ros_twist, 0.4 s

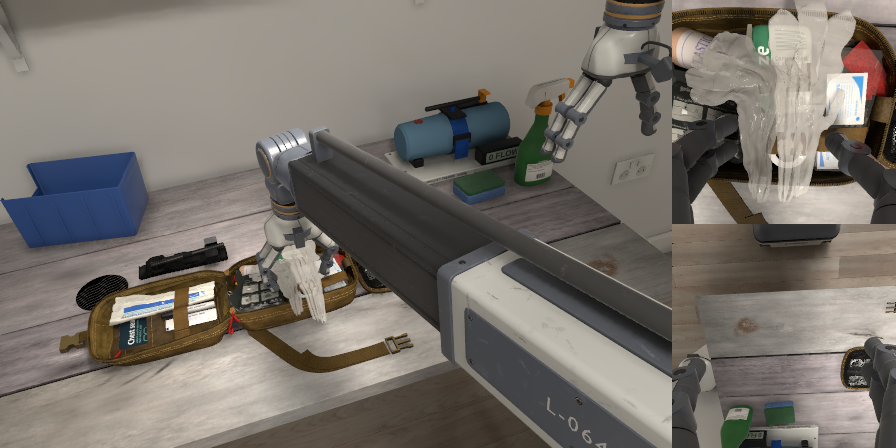R 585 -89 301, 0 0 -100, 0 100 0, 126, tips 0 -75 146, 12 74 147, -12 74 147. L 755 316 55, 12 1 -99, -1 -100 -1, 72, tips 0 43 146, 12 -45 147, -12 -47 147. Camera 74 413 655, 78 -19 -59, -30 -95 -8

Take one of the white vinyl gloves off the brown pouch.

right_twist: {linear: {x: 0.000, y: 0.000, z: 0.000}, angular: {x: 0.00, y: 0.00, z: 0.00}}
right_gripper: {position: 0.126}
right_thumb: {thumb_x: 0.000, thumb_y: 0.000, thumb_z: 0.000}
right_index: {index_x: 0.000, index_y: 0.000, index_z: 0.000}
right_middle: {middle_x: 0.000, middle_y: 0.000, middle_z: 0.000}
left_twist: {linear: {x: 0.000, y: 0.000, z: 0.000}, angular: {x: 0.00, y: 0.00, z: 0.00}}
left_gripper: {position: 0.053}
left_thumb: {thumb_x: 0.000, thumb_y: -0.007, thumb_z: 0.000}
left_index: {index_x: 0.000, index_y: 0.018, index_z: 0.000}
left_middle: {middle_x: 0.000, middle_y: 0.027, middle_z: 0.000}
